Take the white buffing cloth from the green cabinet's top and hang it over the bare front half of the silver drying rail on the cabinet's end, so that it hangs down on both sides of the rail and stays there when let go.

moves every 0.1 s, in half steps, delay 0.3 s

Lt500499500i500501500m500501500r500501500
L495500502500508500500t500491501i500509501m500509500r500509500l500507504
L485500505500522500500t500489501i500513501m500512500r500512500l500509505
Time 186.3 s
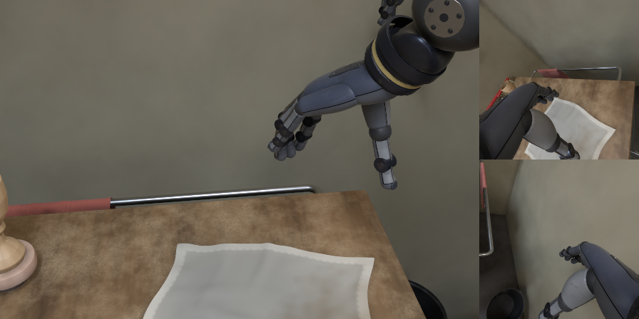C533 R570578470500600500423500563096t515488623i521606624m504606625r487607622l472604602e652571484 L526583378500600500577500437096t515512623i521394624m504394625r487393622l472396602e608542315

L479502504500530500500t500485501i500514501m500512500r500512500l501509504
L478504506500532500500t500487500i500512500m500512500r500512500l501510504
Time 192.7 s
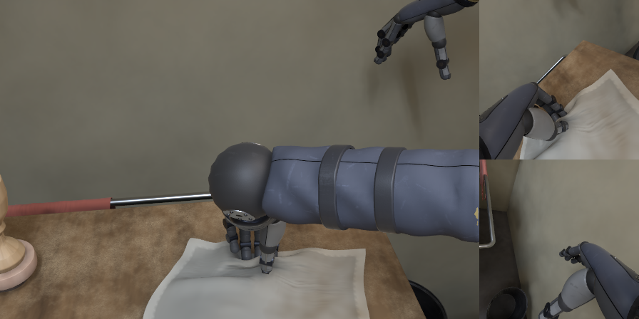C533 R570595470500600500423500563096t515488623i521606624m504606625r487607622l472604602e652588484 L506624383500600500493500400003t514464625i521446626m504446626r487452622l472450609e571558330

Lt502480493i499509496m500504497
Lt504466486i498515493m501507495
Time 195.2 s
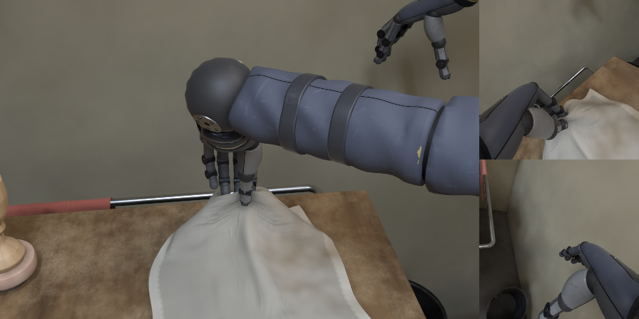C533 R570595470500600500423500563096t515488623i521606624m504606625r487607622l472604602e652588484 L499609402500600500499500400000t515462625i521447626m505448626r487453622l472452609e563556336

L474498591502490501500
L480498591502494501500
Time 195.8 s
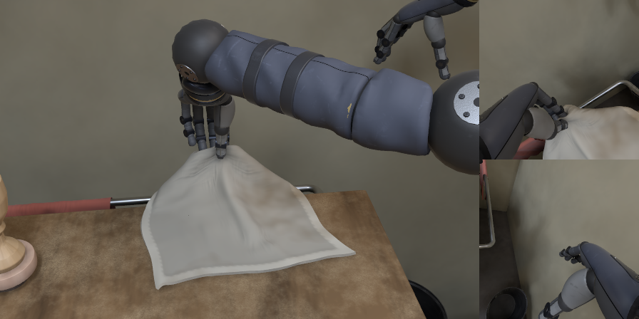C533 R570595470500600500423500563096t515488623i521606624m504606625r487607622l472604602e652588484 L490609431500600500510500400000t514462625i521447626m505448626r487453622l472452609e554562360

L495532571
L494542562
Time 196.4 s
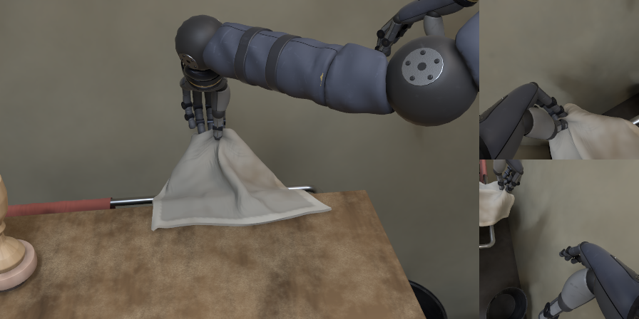C533 R570595470500600500423500563096t515488623i521606624m504606625r487607622l472604602e652588484 L487617456500600500510500400000t514462625i521447626m505448626r487453622l472452609e550563384

L503552514502492516500
L502554505501490518500
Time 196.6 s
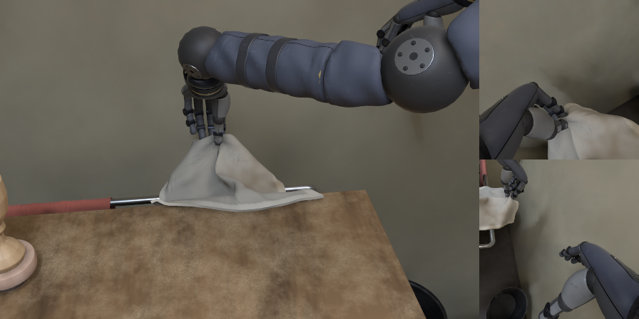C533 R570595470500600500423500563096t515488623i521606624m504606625r487607622l472604602e652588484 L487623461500600500510500401000t514462625i521447626m505448626r487453622l472452609e550563391

L504556501500492517500
L503556499500492515500
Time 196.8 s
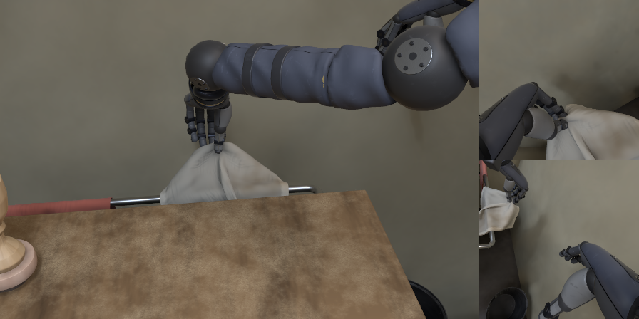C533 R570595470500600500423500563096t515488623i521606624m504606625r487607622l472604602e652588484 L486629463495600500512501401000t514462625i521447626m505448626r487453622l472452609e551564394

L503554499502492516500
L503548499501492513500
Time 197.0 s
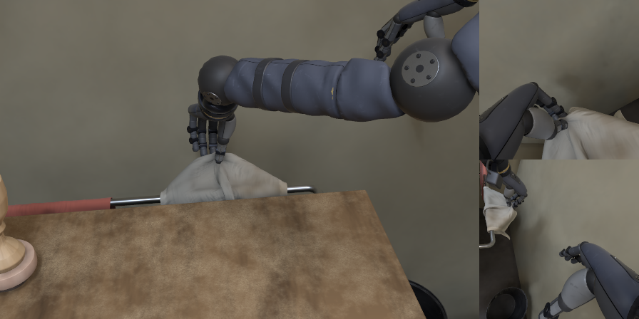C533 R570595470500600500423500563096t515488623i521606624m504606625r487607622l472604602e652588484 L486635463488599500516502401000t514462625i521447626m505448626r487453622l472452609e554567394

L503538499500494511500
L501520498
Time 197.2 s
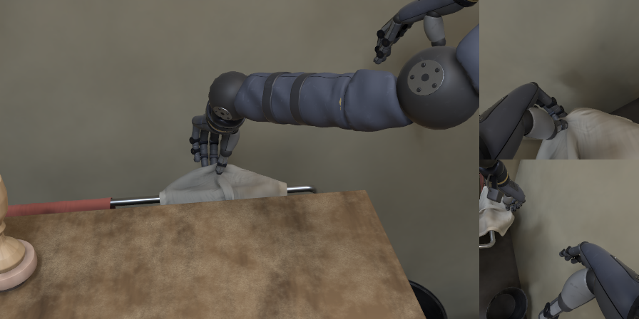C533 R570595470500600500423500563096t515488623i521606624m504606625r487607622l472604602e652588484 L486641463483599500518503402000t514462625i521447626m505448626r487453622l472452609e556570394

hold
hold
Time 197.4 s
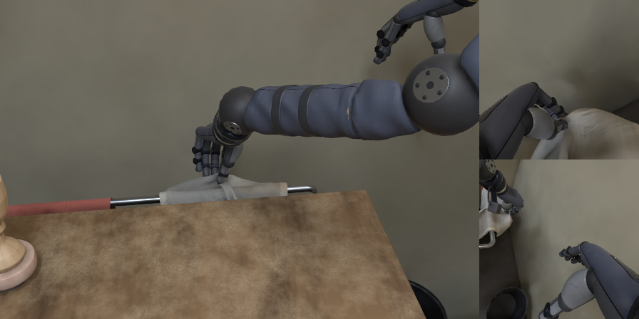C533 R570595470500600500423500563096t515488623i521606624m504606625r487607622l472604602e652588484 L487646463478598500521505402000t514462625i521447626m505448626r487453622l472452609e558572395

hold
L500500500
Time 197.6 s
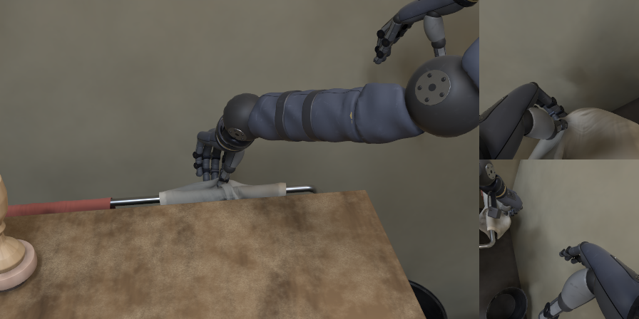C533 R570595470500600500423500563096t515488623i521606624m504606625r487607622l472604602e652588484 L487648463477597500521505402000t514462625i521447626m505448626r487453622l472452609e559573395

hold
hold
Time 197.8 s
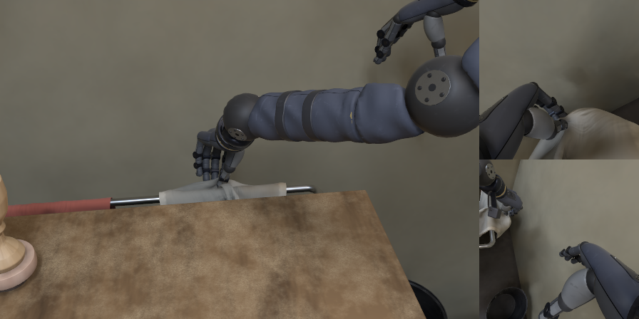C533 R570595470500600500423500563096t515488623i521606624m504606625r487607622l472604602e652588484 L487648463477597500521505402000t514462625i521447626m505448626r487453622l472452609e559573395

hold
hold
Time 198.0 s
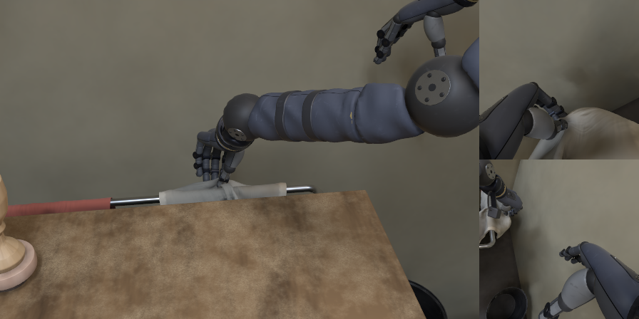C533 R570595470500600500423500563096t515488623i521606624m504606625r487607622l472604602e652588484 L487648463477597500521505402000t514462625i521447626m505448626r487453622l472452609e559573395

hold
hold
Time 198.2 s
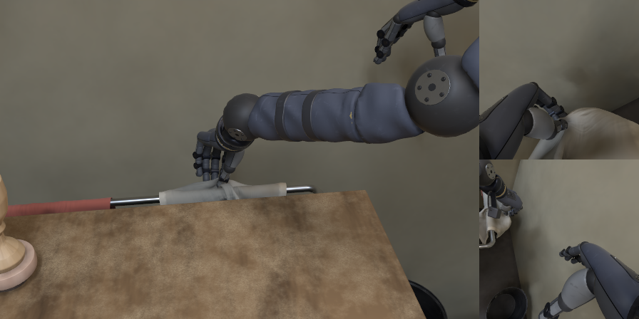C533 R570595470500600500423500563096t515488623i521606624m504606625r487607622l472604602e652588484 L487648463477597500521505402000t514462625i521447626m505448626r487453622l472452609e559573395

hold
hold
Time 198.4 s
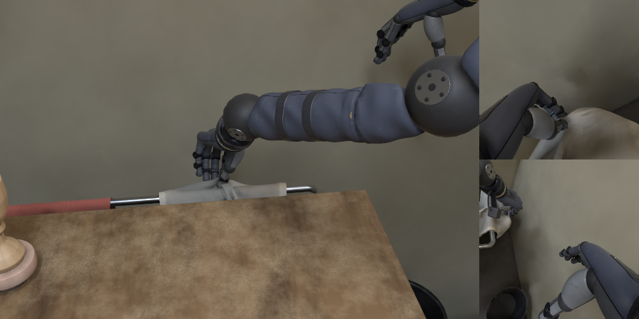C533 R570595470500600500423500563096t515488623i521606624m504606625r487607622l472604602e652588484 L487648463477597500521505402000t514462625i521447626m505448626r487453622l472452609e559573395

hold
hold
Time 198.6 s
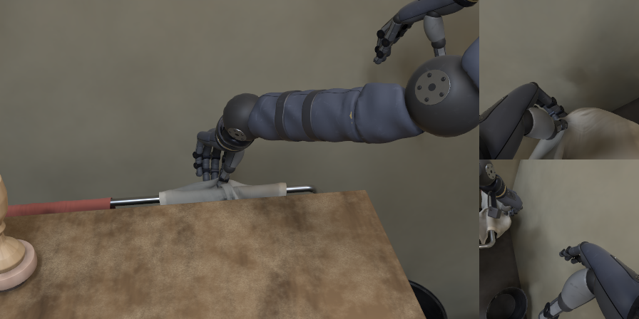C533 R570595470500600500423500563096t515488623i521606624m504606625r487607622l472604602e652588484 L487648463477597500521505402000t514462625i521447626m505448626r487453622l472452609e559573395

hold
hold
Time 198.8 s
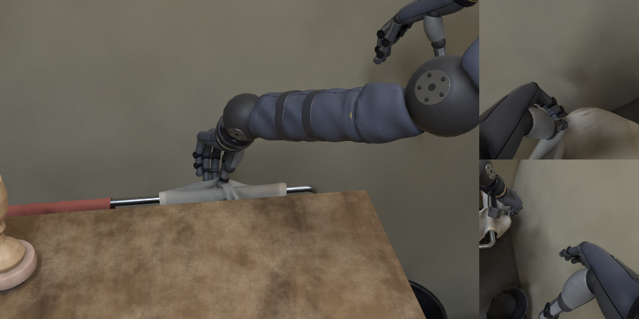C533 R570595470500600500423500563096t515488623i521606624m504606625r487607622l472604602e652588484 L487648463477597500521505402000t514462625i521447626m505448626r487453622l472452609e559573395

hold
hold
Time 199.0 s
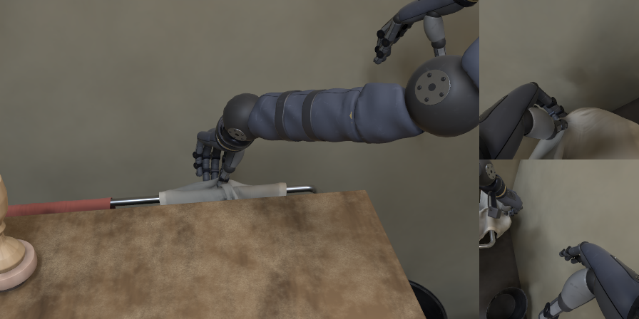C533 R570595470500600500423500563096t515488623i521606624m504606625r487607622l472604602e652588484 L487648463477597500521505402000t514462625i521447626m505448626r487453622l472452609e559573395

hold
hold
